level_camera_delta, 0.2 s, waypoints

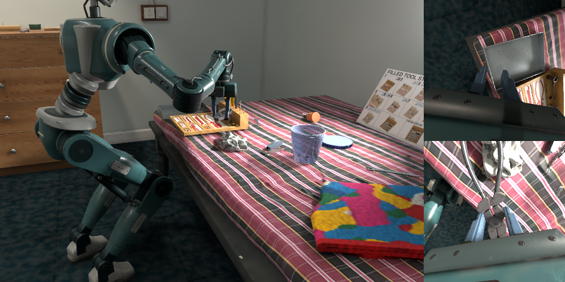R 34 406 1406, -1 100 0, 99 0 -15, 37. L -303 394 2022, 26 94 22, 95 -22 -21, 28. Base. Camera 575, 0 34 94, 100 0 0

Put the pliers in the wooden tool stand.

R498510547502493500490 L500500500 B500500500
